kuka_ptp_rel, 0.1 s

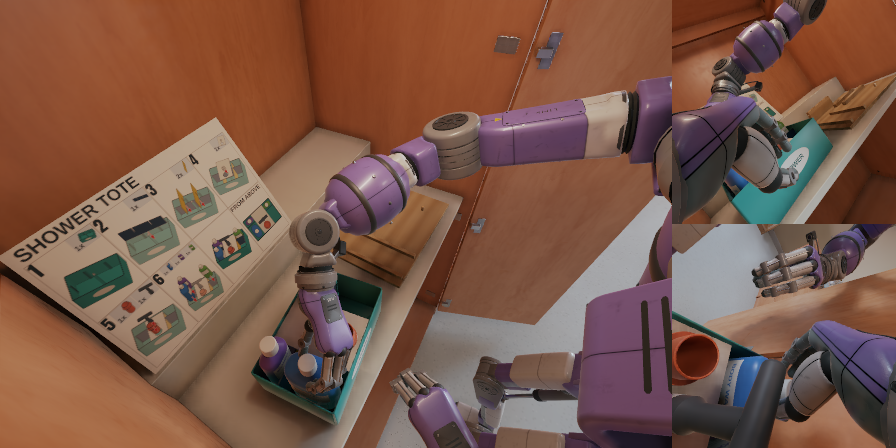R joints 90 -2 -89 65 117 -59 -119, 409 234 163, 20 54 -82, -93 36 0, 40, tips 15 19 124, 21 73 126, 4 73 125, -12 74 122. L joints -44 37 11 136 -61 14 84, 248 180 126, 48 -34 -81, -66 47 -59, 22, tips 15 -28 124, 21 -66 125, 4 -65 125, -13 -66 122. Torso joints 483. Base. Camera 257 346 697, 39 -55 -74, -86 -51 -7

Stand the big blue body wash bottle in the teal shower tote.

R: PTP_REL {A1 1.37, A2 0.69, A3 0.26, A4 1.67, A5 0.41, A6 -0.17, A7 1.46}
R: GRIP(40.4)
L: PTP_REL {A1 -0.02, A2 0.02, A3 0.07, A4 0.06, A5 0.02, A6 0.00, A7 0.03}
L: GRIP(21.8)
